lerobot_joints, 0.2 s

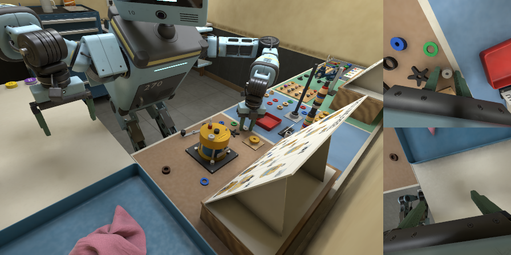R joints 68 128 -22 131 124 -82 20, 295 -439 211, 0 0 -100, 0 -100 0, 110. L joints 132 44 -107 112 -89 77 27, 484 199 14, 0 0 -100, 64 77 0, 35. Torso joints 290. Base. Camera 862 -513 577, -57 55 -61, 66 75 6
{"right_j1.pos": 68.1, "right_j2.pos": 127.7, "right_j3.pos": -22.1, "right_j4.pos": 130.9, "right_j5.pos": 124.3, "right_j6.pos": -82.5, "right_j7.pos": 20.3, "right_grip.pos": 100, "left_j1.pos": 132.2, "left_j2.pos": 44.1, "left_j3.pos": -107.3, "left_j4.pos": 112.1, "left_j5.pos": -88.9, "left_j6.pos": 77.0, "left_j7.pos": 27.4, "left_grip.pos": 31, "t1.pos": 290.2, "forward.pos": 0.0, "left.pos": 0.0, "turn_left.pos": 0.0}

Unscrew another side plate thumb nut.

{"right_j1.pos": 68.1, "right_j2.pos": 127.7, "right_j3.pos": -22.1, "right_j4.pos": 130.8, "right_j5.pos": 124.3, "right_j6.pos": -82.5, "right_j7.pos": 20.3, "right_grip.pos": 100, "left_j1.pos": 132.4, "left_j2.pos": 44.1, "left_j3.pos": -107.1, "left_j4.pos": 112.1, "left_j5.pos": -88.6, "left_j6.pos": 77.2, "left_j7.pos": 27.4, "left_grip.pos": 31, "t1.pos": 290.2, "forward.pos": 0.0, "left.pos": 0.2, "turn_left.pos": 0.0}
